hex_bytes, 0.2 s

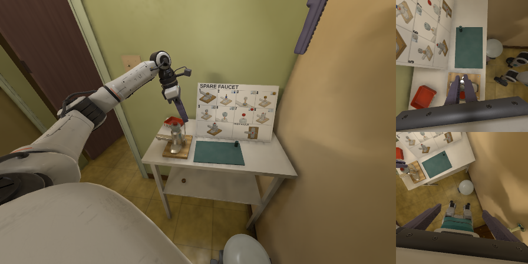R 185 9 152, 0 100 0, 79 0 -62, 128. L -61 329 547, 29 96 3, 8 0 -100, 12. Base. Head 38 37. Camera 515, 0 60 80, 100 0 0

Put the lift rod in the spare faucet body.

8008008008008008000007C67FD864800800800FFF800800800800800
